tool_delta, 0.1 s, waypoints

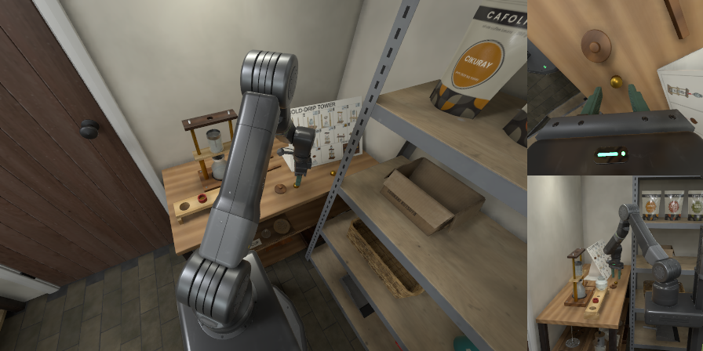R 153 681 615, 0 100 0, 8 0 100, 47. Base. Camera 1458, 0 73 68, 100 0 0

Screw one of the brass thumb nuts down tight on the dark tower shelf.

R500500515500501499500 B500500500
